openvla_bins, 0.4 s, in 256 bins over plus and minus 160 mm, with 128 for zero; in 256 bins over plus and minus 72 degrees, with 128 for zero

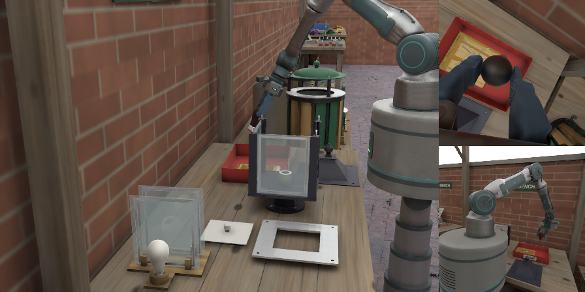R 166 -142 2062, -46 85 24, -2 -28 96, 54. Base. Camera 684, -1 -96 -29

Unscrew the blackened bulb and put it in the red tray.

131 163 159 129 142 133 145 128 128 128
